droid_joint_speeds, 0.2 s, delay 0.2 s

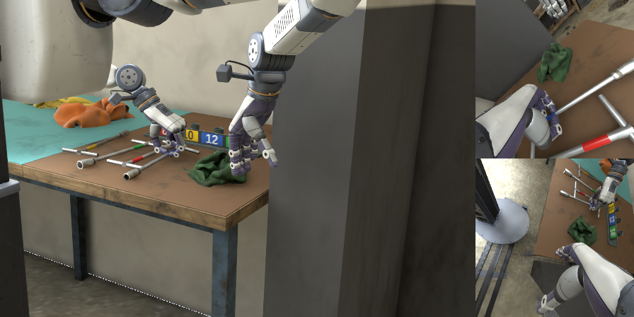R joints -15 102 -16 138 77 -47 -18, 286 -328 102, -13 -37 -92, 35 85 -39, 96, tips 15 -12 123, 21 106 124, 4 106 125, -13 107 122, -28 104 102. L joints 49 33 -74 97 71 -49 -32, 481 16 9, 8 -3 -100, -11 99 -4, 0, tips 17 -36 105, 19 -54 108, 7 -45 62, -10 -42 56, -22 -42 51. Torso joints 725. Camera -650 -815 439, 83 47 -29, 50 -87 3

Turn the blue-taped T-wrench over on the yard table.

[0.00, 0.00, 0.01, 0.00, 0.00, -0.01, 0.01, 0.00, 0.000, 0.000, 0.000, 0.000, 0.000, 0.000, 0.000, 0.000, 0.000, 0.000, 0.000, 0.000, 0.000, 0.000, 0.000, 0.22, -0.23, -0.17, 0.06, -0.45, -0.69, 0.60, 0.99, 0.000, 0.000, 0.000, 0.000, 0.000, 0.000, 0.000, 0.000, 0.000, 0.000, 0.000, 0.000, 0.000, 0.000, 0.000, 0.000]
